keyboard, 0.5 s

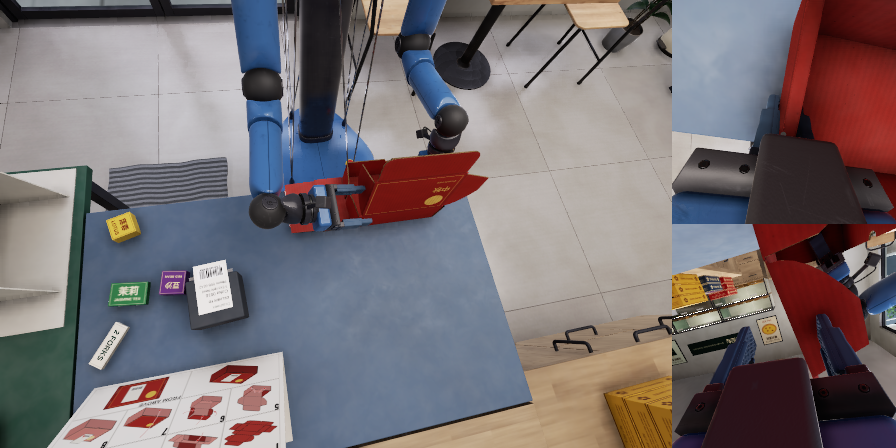R 139 675 274, 95 25 19, -18 -7 98, 70. L 365 817 403, 5 93 -36, -98 -2 -18, 13. Base. Camera 843, 11 94 32, 99 -11 0

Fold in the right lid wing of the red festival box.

R> d39 f1 s5 x20 L> x10
